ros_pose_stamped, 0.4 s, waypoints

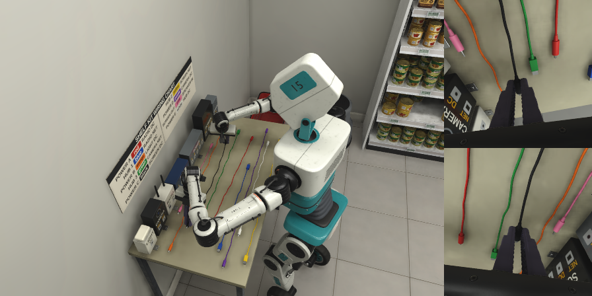R 558 -75 59, 18 -31 -93, 88 47 1, 11. L 380 434 61, -8 35 -93, -97 -24 -1, 11. Base. Camera -334 969 1431, 46 -52 -72, -79 -61 -6
right_pose: {position: {x: 0.5584, y: -0.0747, z: 0.0591}, orientation: {x: 0.505, y: 0.843, z: -0.091, w: 0.159}}
right_gripper: {position: 0.0111}
left_pose: {position: {x: 0.3804, y: 0.4335, z: 0.0613}, orientation: {x: -0.774, y: 0.606, z: 0.142, w: 0.115}}
left_gripper: {position: 0.0111}
base: {forward: 0.0000, left: 0.0000, turn_left: 0.000}

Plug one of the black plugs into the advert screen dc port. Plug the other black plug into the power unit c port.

right_pose: {position: {x: 0.5126, y: -0.1403, z: 0.0949}, orientation: {x: 0.301, y: 0.936, z: -0.058, w: 0.175}}
right_gripper: {position: 0.0000}
left_pose: {position: {x: 0.3360, y: 0.3530, z: 0.0979}, orientation: {x: -0.681, y: 0.709, z: 0.124, w: 0.134}}
left_gripper: {position: 0.0000}
